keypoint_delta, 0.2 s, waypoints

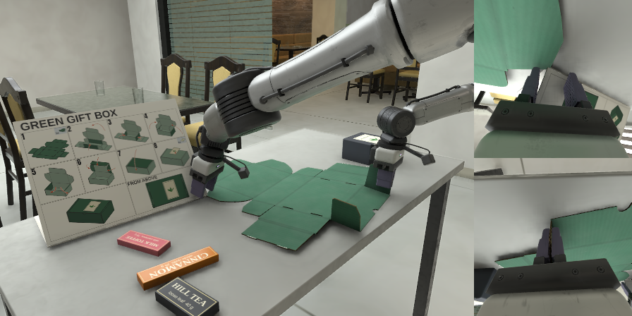R 399 421 958, -7 100 -2, -60 -6 -80, 2. L -110 424 959, -28 95 14, -47 0 -88, 44. Base. Camera 458, -1 33 94, 100 3 0

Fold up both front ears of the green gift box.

R513508502522499507514501501 L486509491502499504496499497 B500500500
